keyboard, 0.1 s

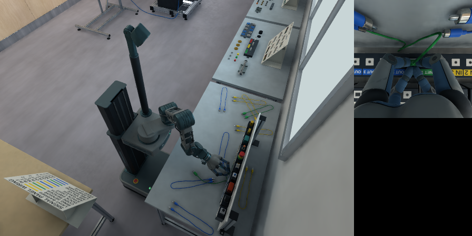R 316 1310 529, 79 47 -39, 61 -62 50, 7, tips 0 -18 156, 19 0 156, 0 8 151, -9 0 151. Base. Camera 1385, -1 81 59, 100 1 0

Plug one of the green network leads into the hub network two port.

> a4 w1 x7 thumb 0 -12 7 index 17 0 11 middle 0 12 9 ring -12 0 9
